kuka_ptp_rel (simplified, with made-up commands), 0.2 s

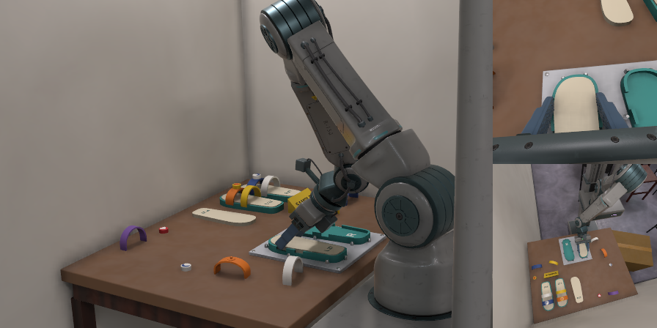R joints 8 40 -41 138 120 56 31, 444 -233 34, 67 0 -75, -1 -100 0, 60. Torso joints 485. Base. Camera -406 1165 665, 54 -79 -27, -83 -55 -5

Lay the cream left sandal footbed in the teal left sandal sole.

PTP_REL {A1 -0.05, A2 -0.06, A3 -0.02, A4 0.01, A5 -0.07, A6 -0.15, A7 0.10}
GRIP(74.0)
